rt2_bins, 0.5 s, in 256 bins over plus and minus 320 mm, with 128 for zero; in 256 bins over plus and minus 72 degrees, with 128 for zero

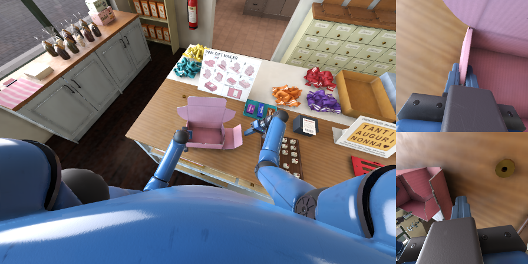R 527 -282 65, -1 52 -85, 2 -85 -52, 0. L 518 111 45, 59 0 -81, 0 -100 0, 14. Base. Camera 95 4 827, 48 3 -88, 7 -100 0

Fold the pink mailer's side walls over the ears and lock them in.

0 128 142 113 130 129 127 254 128 128 128 128 128 128 227 128 128 128
